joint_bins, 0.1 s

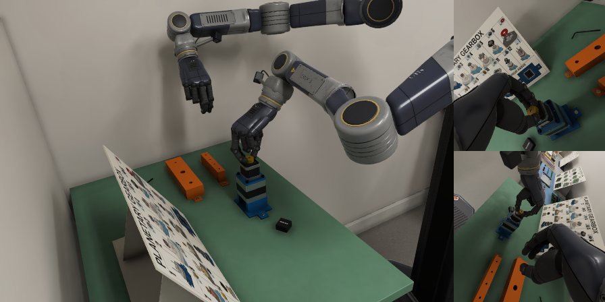R joints 32 86 -80 38 116 -95 -93, 589 -227 236, 0 0 -100, -19 98 0, 14, tips 15 32 124, 23 61 126, 6 61 125, -10 40 66, -22 39 60. L joints -1 65 -80 82 24 -99 90, 509 -50 157, 4 3 -100, -96 -27 -4, 13, tips 16 -30 125, 24 -57 125, 7 -60 126, -10 -43 56, -22 -42 51. Torso joints 635. Base. Camera 667 742 607, -12 -87 -47, -98 18 -9

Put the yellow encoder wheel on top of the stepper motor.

128 128 128 128 128 128 128 37 128 128 128 128 128 128 128 128 128 128 128 128 128 128 128 128 128 128 128 128 128 128 42 128 130 128 128 127 128 128 127 128 128 128 128 128 128 128 128 128 128 128
